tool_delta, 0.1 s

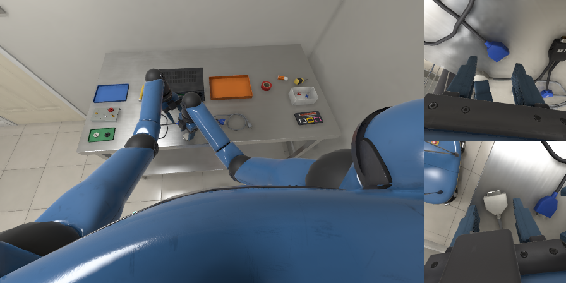R -127 731 387, -21 97 -10, -64 -6 76, 54. L -182 714 475, 25 95 -21, 77 -5 64, 54. Camera 1629, 0 91 42, 100 0 0

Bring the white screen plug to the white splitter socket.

R494504498506498500500 L499500500500500500500
